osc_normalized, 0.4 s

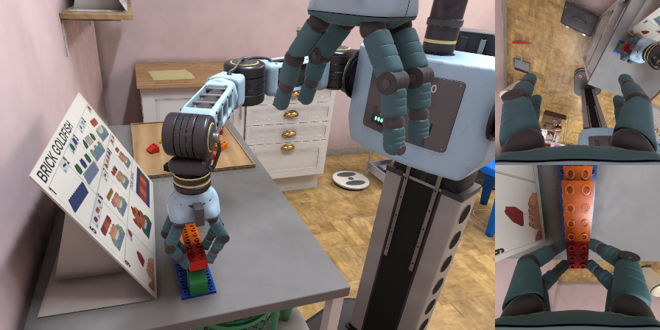R 587 -74 84, -1 2 -100, -95 32 2, 25, tips 19 -20 130, 19 21 130, -19 21 131, -19 -21 131. L 559 165 406, 0 0 -100, 0 -100 0, 112, tips 19 66 131, 19 -66 131, -19 -66 131, -19 66 131. Base. Camera 837 367 511, -56 -69 -45, -79 61 4

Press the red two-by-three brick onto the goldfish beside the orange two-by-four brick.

[0.002, 0.004, 0.007, 0.000, 0.000, 0.000, 0.77, 0.000, -0.119, 0.042, 0.000, 0.198, 0.092, 0.000, 0.198, 0.098, 0.000, -0.192, 0.088, 0.000, 0.000, 0.000, 0.000, 0.000, 0.000, -1.00, 0.000, 0.000, 0.000, 0.000, 0.000, 0.000, 0.000, 0.000, 0.000, 0.000, 0.000, 0.000, 0.000, 0.000, 0.000]
